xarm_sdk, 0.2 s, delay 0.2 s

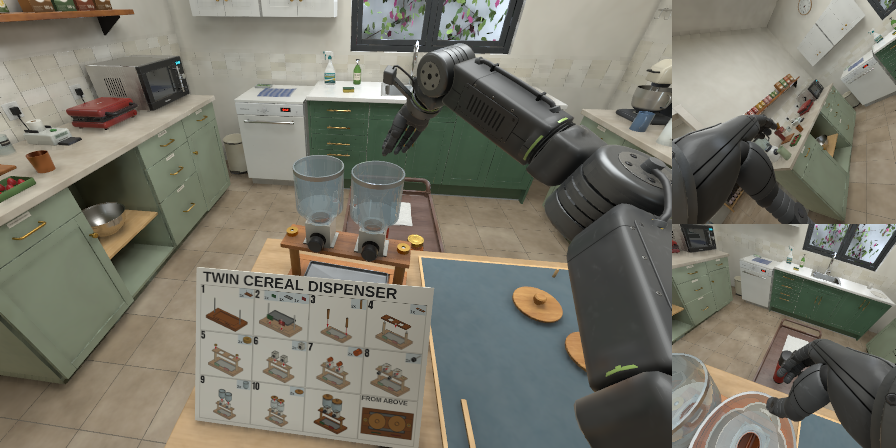R 673 -380 398, 14 41 -90, 80 -59 -14, 28, tips 12 19 104, 18 59 106, 4 59 106, -11 60 102, -24 61 92. L 574 329 451, 50 9 -86, -85 -15 -51, 81, tips 13 26 94, 17 -104 94, 3 -105 96, -10 -105 93, -25 -101 75. Base. Head -23 36. Camera 135 -34 656, 74 -31 -59, -39 -92 0
right.set_servo_cartesian([673.2, -380.4, 398.4, -171.2, -24.3, 50.1])
right.set_gripper_position(293)
right.move_thumb(12.4, 18.9, 104.4)
right.move_index(17.6, 59.4, 105.7)
right.move_middle(3.8, 59.1, 105.6)
right.move_ring(-10.6, 60.1, 102.1)
right.move_little(-23.5, 61.2, 91.8)
left.set_servo_cartesian([574.4, 329.3, 451.2, -149.7, 0.2, -80.1])
left.set_gripper_position(850)
left.move_thumb(13.0, 25.9, 94.0)
left.move_index(17.4, -104.1, 94.3)
left.move_middle(2.9, -104.6, 95.5)
left.move_ring(-10.0, -105.2, 92.6)
left.move_little(-24.8, -100.9, 75.0)
base.move(0.0, 0.0, 0.0)
head.move(-22.9, 36.0)

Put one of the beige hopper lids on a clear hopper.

right.set_servo_cartesian([674.1, -380.4, 400.0, -171.3, -24.3, 50.1])
right.set_gripper_position(311)
right.move_thumb(12.2, 18.8, 104.4)
right.move_index(17.6, 61.4, 105.7)
right.move_middle(3.8, 60.1, 105.6)
right.move_ring(-10.6, 60.1, 102.0)
right.move_little(-23.5, 61.4, 91.8)
left.set_servo_cartesian([574.6, 328.9, 451.3, -149.7, 0.2, -80.1])
left.move_index(17.5, -104.4, 94.2)
left.move_middle(2.9, -104.6, 95.4)
left.move_ring(-10.0, -105.2, 92.7)
left.move_little(-24.9, -100.3, 75.0)
base.move(-0.1, -0.2, 0.0)
